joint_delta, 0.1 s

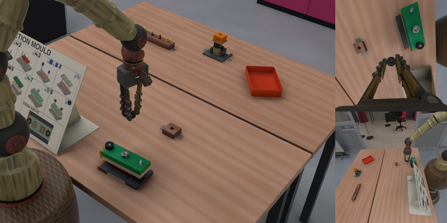R joints -4 -5 31 109 1 45 -87, 467 36 153, -1 1 -100, -100 -1 1, 28. Torso joints 232. Base. Camera -245 -981 1100, 52 60 -61, 78 -62 5

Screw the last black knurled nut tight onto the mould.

R561480508526490487287472 B500500500
